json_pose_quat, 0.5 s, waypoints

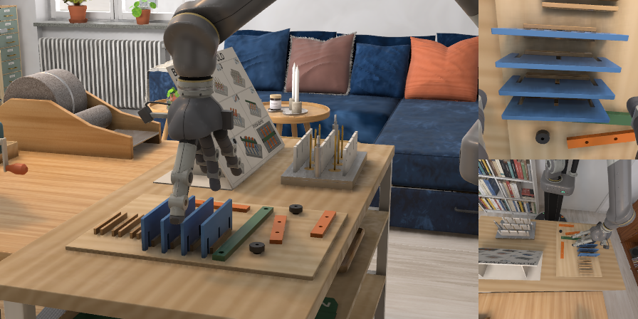R 570 340 875, 1 -1 -100, 13 -99 1, 152, tips 0 -93 176, 30 125 157, 0 90 179, -30 125 157. Camera -26 1428 1264, 41 -87 -26, -90 -43 -1
{"arm": {"position": [0.570, 0.340, 0.875], "rotation": [0.006, 0.998, 0.064, 0.003], "gripper": 0.152, "thumb": [0.000, -0.093, 0.176], "index": [0.030, 0.125, 0.157], "middle": [0.000, 0.090, 0.179], "ring": [-0.030, 0.125, 0.157]}}

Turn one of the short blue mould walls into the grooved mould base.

{"arm": {"position": [0.571, 0.339, 0.844], "thumb": [0.000, -0.092, 0.176], "middle": [0.000, 0.091, 0.178], "ring": [-0.030, 0.125, 0.156]}}
